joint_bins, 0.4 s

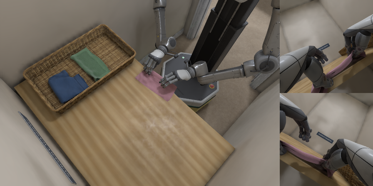R joints 22 19 -76 64 -87 -56 138, 568 9 30, 75 25 -61, 61 12 79, 0, tips 17 41 136, 26 54 136, 8 54 137, -11 52 132. L joints 4 28 -52 74 -105 -45 144, 541 127 32, 77 -17 -61, -61 3 -79, 64, tips 12 -11 134, 25 -91 135, 6 -91 135, -11 -91 131. Torso joints 892. Base. Camera 1070 496 1089, -31 -34 -89, -80 60 6

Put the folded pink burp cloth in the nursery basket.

128 128 128 128 128 128 128 0 128 128 128 128 128 128 128 128 128 128 128 128 123 124 134 129 132 123 116 158 128 128 128 128 128 128 128 128 128 128 128 128 128 128 128 128
